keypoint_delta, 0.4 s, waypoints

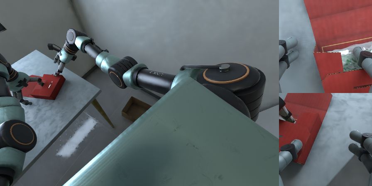R -465 504 456, -74 64 -20, -25 1 97, 75, tips 0 -47 145, 12 46 147, -12 46 147. L -541 532 304, -8 100 3, 36 1 93, 88, tips 0 53 146, 12 -51 147, -12 -52 147. Base. Camera 1336, 0 87 50, 100 0 0

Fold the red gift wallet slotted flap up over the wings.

R499502500500503506502501497t500501500i500499500m500500500 L496503500498501494502499503t500498500i500500500m500500500 B500500500
